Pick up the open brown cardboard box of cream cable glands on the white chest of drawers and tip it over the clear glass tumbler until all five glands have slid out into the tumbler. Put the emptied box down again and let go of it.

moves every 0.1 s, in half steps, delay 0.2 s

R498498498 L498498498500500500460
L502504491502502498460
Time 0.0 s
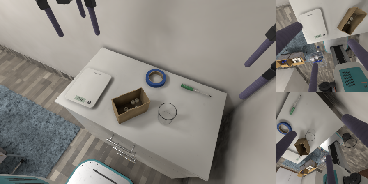C559 R577580305500600500589500455116e547528211 L452578360500600500589500455116e365525315

L512514479504506497460
L527528460505514495460
L542544436507520493480e494508509
L550558423508524490500e496512513
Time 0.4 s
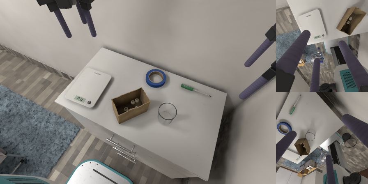C559 R577580305500600500589500455116e547528211 L457582354503600503586499448055e364525315

L553564420510524490500e503510514
L553568420510524490500e513510514
L553572420508524490500e519510515
L551576420508524488500e526510517
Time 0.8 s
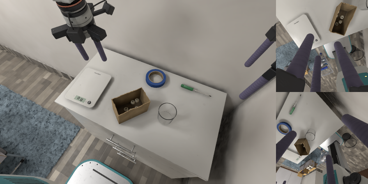C559 R577580304500600500589500455116e547528211 L469597337510599509575499433055e364527317

L550578425510524488500e532510518
L547584431510526488500e541514520
L546588436510528488500e547518521
L543588449510526488500e547522523
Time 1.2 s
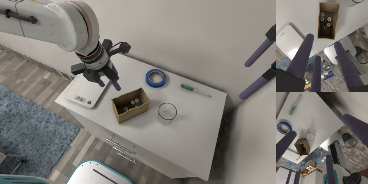C559 R577580304500600500589500455116e547528211 L480616321520597514560499420055e372528320

L534584465510526488500e542526526
L522568479506522491500e529524525
L511544492505514493500e516520519
L504522497503508495500
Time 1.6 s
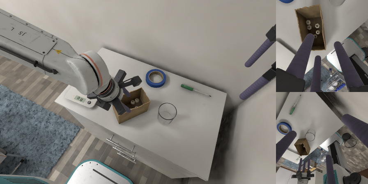C559 R577580304500600500589500455116e547528211 L487631315528595516547501412055e381532324

L498508500
L498500500
hold
hold
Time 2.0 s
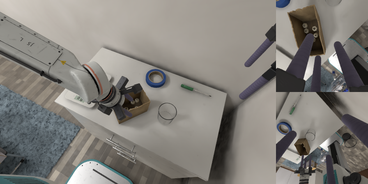C559 R577580304500600500589500455116e547528211 L488634314530594516544501410055e381534326

hold
hold
L494496501
hold
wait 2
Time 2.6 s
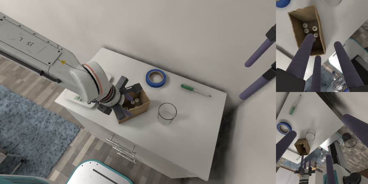C559 R577580304500600500589500455116e547528211 L488634315530594516544501410055e381534326

L502518502
L509540504
L516564509e542526518
L518578511e549536523
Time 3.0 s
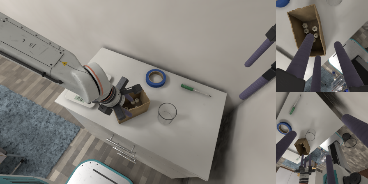C559 R577580304500600500589500455116e547528211 L489638315530594516544501410055e384535326

L518578511e549536521
L516566509502500498480e544532518
L511546504e531526514
L504526501e518518509
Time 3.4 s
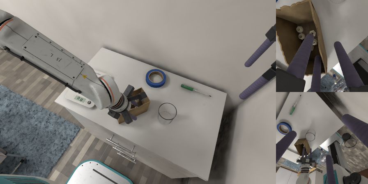C559 R577580305500600500589500455116e547528211 L493655318530594516544501410055e394542331

L502510502e509510504
hold
hold
L498498498500500500465
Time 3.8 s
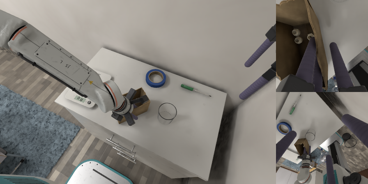C559 R577580304500600500589500455116e547528211 L494659318530594516544501410035e397544331

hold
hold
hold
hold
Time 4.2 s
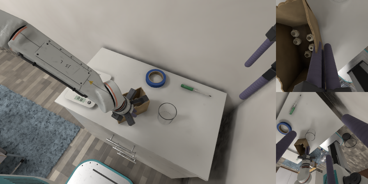C559 R577580304500600500589500455116e547528211 L494659318530594516544501410009e397544331

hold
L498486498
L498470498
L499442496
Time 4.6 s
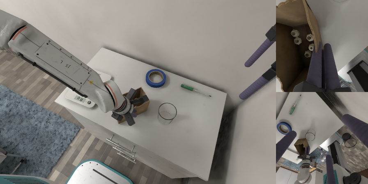C559 R577580305500600500589500455116e547528211 L494657318530594516544501410009e397543331

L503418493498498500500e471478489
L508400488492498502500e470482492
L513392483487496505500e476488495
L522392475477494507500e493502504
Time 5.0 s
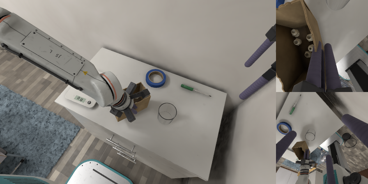C559 R577580304500600500589500455116e547528211 L496639316530595513545498411011e390538328

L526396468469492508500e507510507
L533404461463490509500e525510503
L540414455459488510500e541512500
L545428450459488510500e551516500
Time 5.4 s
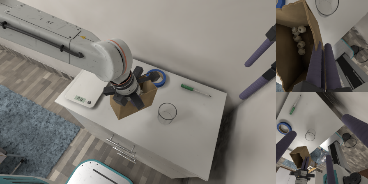C559 R577580305500600500589500455116e547528211 L502619310524597496551483415011e391538328

L547442448459488508500e556522503
L549458449458488506500
L549470449458488504500
L549484449458488504500
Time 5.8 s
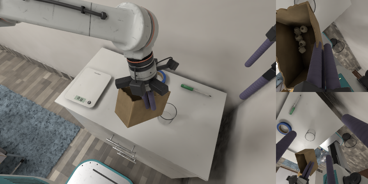C559 R577580304500600500589500455116e547528211 L514605298519591464561460431009e402541328

L549496449458488504500
L547512452458486504500e545564522
L544522456458486502500e538574527
L538530464462488502500e529572525
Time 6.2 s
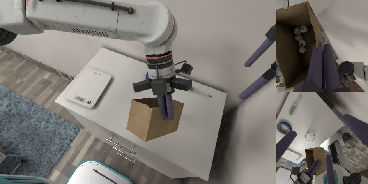C559 R577580304500600500589500455116e547528211 L524605289520579442568446450009e412551331

L529534472467488500500
L518528480478492500500
L510518488485494499500
hold
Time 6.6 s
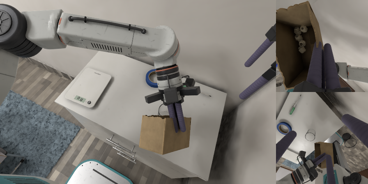C559 R577580305500600500589500455116e547528211 L531612283524563426571437470009e417564335

hold
L496498501500500500500
hold
hold
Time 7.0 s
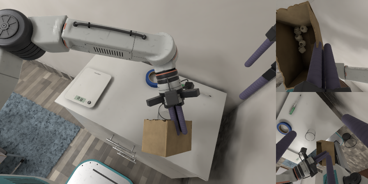C559 R577580304500600500589500455116e547528211 L532613282526561425572436473009e417566336

L501500504496498501500
L503502514490494500500
L504502528485488499500
L506502540483482497500
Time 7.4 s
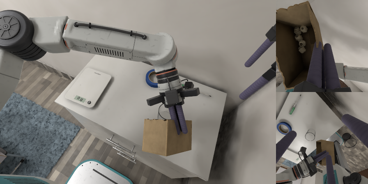C559 R577580304500600500589500455116e547528211 L533614283527558423572435476009e417568337

L505502538483484497500
L504500530487488498500
L502500520489490498500
L501500514489492498500
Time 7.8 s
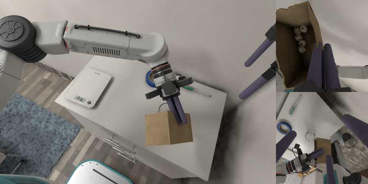C559 R577580305500600500589500455116e547528211 L534615292537549421573432492009e413573340

L498500511492496500500
L498500511492498500500
L500498508489498498500
L500498508489496498500
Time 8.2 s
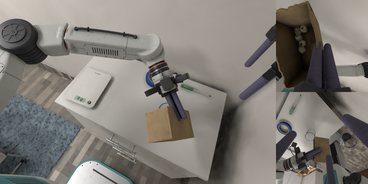C559 R577580304500600500589500455116e547528211 L535615295540543419573432500009e411577342

L498500509490496500500
L498498509490498500500
L498498509489498498500e499528504
L498496509489498498500e499528504
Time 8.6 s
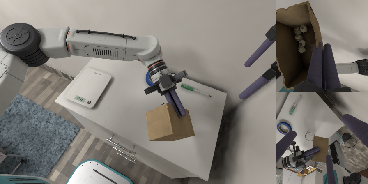C559 R577580305500600500589500455116e547528211 L535615297542536417573432507009e410581343

L498494509489498498500e501528504
L498494509490498500500
L498496509490496500500
L498496509491496498500
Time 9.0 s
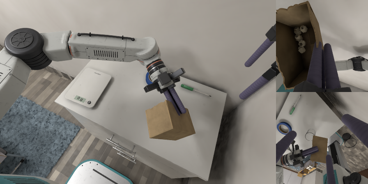C559 R577580305500600500589500455116e547528211 L535615299544529415572432514009e409586344

L496496509491498498500
L496494509489498498500
L498496509489498498500
L498496511489498498500
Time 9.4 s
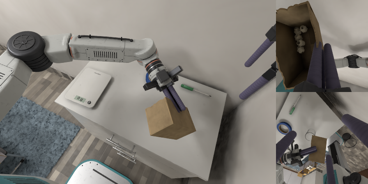C559 R577580304500600500589500455116e547528211 L535614301546522414571432520009e408590345

L496494511489498498500
L496496511489498498500
L496496511487500498500
L496496511487500498500
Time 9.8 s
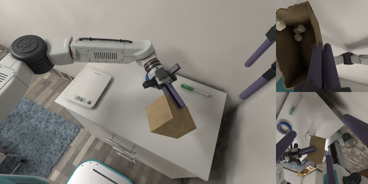C559 R577580304500600500589500455116e547528211 L535614304548515413569433527009e407594346

L496498511487498498500
L495496513487498496500
L495496513485498497500
L495496515485498497500
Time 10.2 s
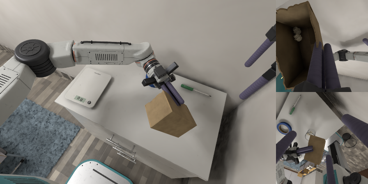C559 R577580304500600500589500455116e547528211 L535614307549505413568435534009e407599346

L495500515485500497500
L495500513485500497500
L496498513485500499500
L495498515485500499500
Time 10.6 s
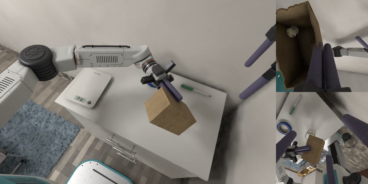C559 R577580305500600500589500455116e547528211 L534614311549494413567438542009e407605345

L495500513485500497500
L495500513485500497500
L495500515483500497500
L493500518483500495500
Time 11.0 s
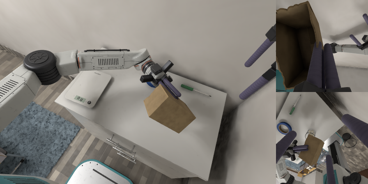C559 R577580305500600500589500455116e547528211 L534614314549484414566442549009e408610345

L493504518481500496500
L493504518481500498500
L495502515483500497500
L496500511487498498500
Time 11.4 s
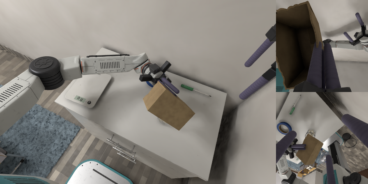C559 R577580305500600500589500455116e547528211 L533615318548472417565447555009e409617343

L496500503494500499500
L496498501498500498500
hold
hold
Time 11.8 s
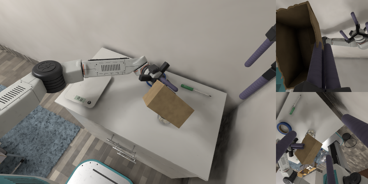C559 R577580304500600500589500455116e547528211 L533616320548467419564450559009e409620342

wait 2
L495496497
hold
L497496496
hold
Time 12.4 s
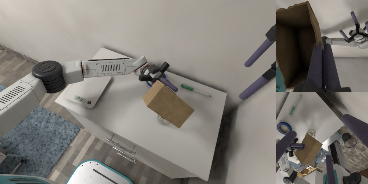C559 R577580304500600500589500455116e547528211 L533615320548467419564450559009e409620342

hold
hold
L498494490509500502500
L500492480519500504500
L503490463534500505500
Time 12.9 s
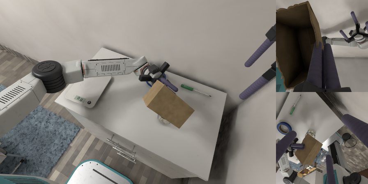C559 R577580305500600500589500455116e547528211 L533615319549469418564449558009e409618343

L504490450546500507500e493430514
L505492442555502509500
L504498440559504509500
L502506438559508509500
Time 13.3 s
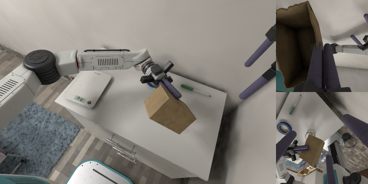C559 R577580304500600500589500455116e547528211 L534614309549498413567437539009e407603346

L498510439559510509500
L492502440556514507500
L487492444556516505500
L481484445555520501500
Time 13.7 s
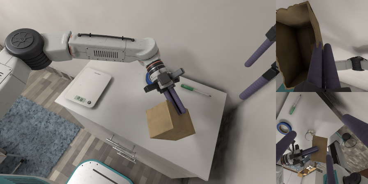C559 R577580304500600500589500455116e547528211 L535615296541539418573432504009e410580343

L473474455555522499500e516402456
L459454490555520499500e496402458
L446440527555518497500e476404460
L436448549555518497500e460414465
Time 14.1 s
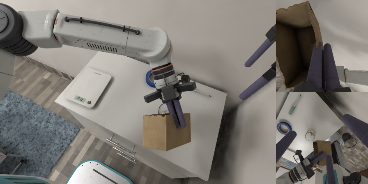C559 R577580304500600500589500455116e547528211 L530610287530571436571438465009e412557334

L431470555556518495500e453430471
L430494559556518493500e442444477
L429518561556516493500e438456484
L429546561556516493500e439466490
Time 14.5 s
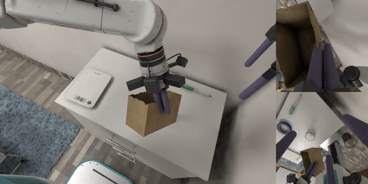C559 R577580304500600500589500455116e547528211 L516603299527590467561457434009e400540327

L432568558553516491500e442476493
L444582548547514491500e456486495
L456588537541512490500e475474478
L465592529535510491500e498468468
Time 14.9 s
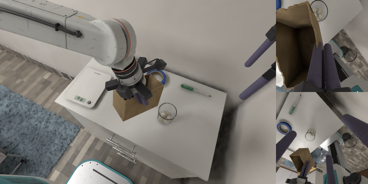C559 R577580305500600500589500455116e547528211 L501619313533594504549486414009e387534325

L470592522527506493500e516480476
L475596517519504494500e531494490
L482596514512504498500e541508500
L489588508506502499500e546518507
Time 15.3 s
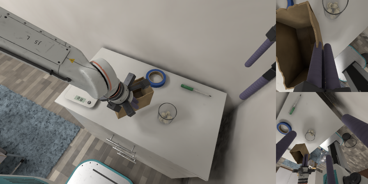C559 R577580304500600500589500455116e547528211 L496638317537591518545499411009e388529320

L493568504
L496546501
L496530499
L496516499
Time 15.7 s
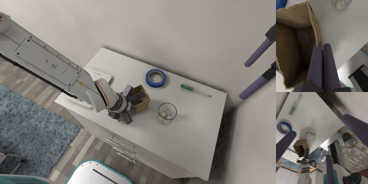C559 R577580305500600500589500455116e547528211 L494654319538590520544501410009e397532321

L498506498
hold
hold
L498500500500500500537
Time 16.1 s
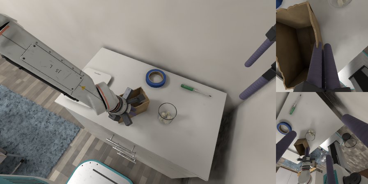C559 R577580304500600500589500455116e547528211 L494656319538590520544502410009e398533321

hold
hold
hold
L498498498
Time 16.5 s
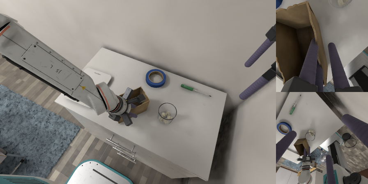C559 R577580305500600500589500455116e547528211 L494656319538590520544502410046e398533321

hold
L496496499
L491486496
L486470493
L480448490e458484494
L475432487e444480493
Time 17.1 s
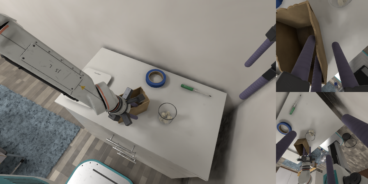C559 R577580305500600500589500455116e547528211 L493653318538590520544502410046e396531320

L473424485e438478488
L475420487500500500540e440480487
L480418490500500500540e441486489
L482418491500500500540e447490488
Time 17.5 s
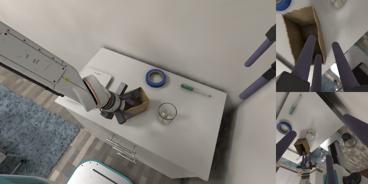C559 R577580304500600500589500455116e547528211 L488639315538590521544502410046e382526317

L484420493498500500540e453492489
L489428496498500502540e464494491
L493446497500500502530e479498496
L497468496
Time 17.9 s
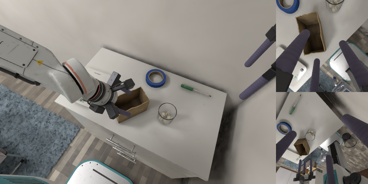C559 R577580304500600500589500455116e547528211 L485620314538590520544501410091e371523314

L498484498
hold
hold
hold
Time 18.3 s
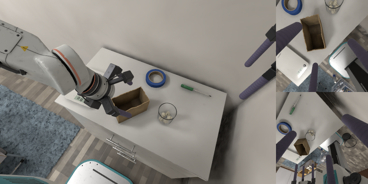C559 R577580304500600500589500455116e547528211 L485616313538590520544502410116e370523313

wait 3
L498500500
hold
L498500500
hold
hold
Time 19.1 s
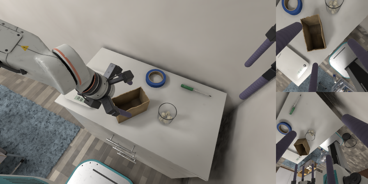C559 R577580304500600500589500455116e547528211 L485616314538590520544502410116e370523313

hold
hold
hold
hold
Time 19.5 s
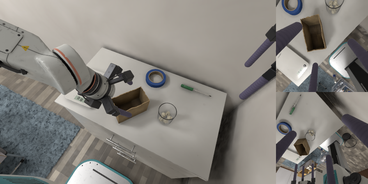C559 R577580304500600500589500455116e547528211 L485616314538590520544502410116e370523313

hold
hold
hold
hold
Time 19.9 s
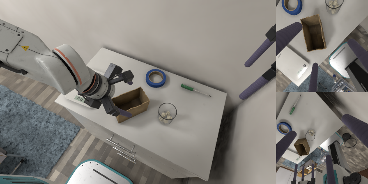C559 R577580304500600500589500455116e547528211 L485616314538590520544502410116e370523313

done
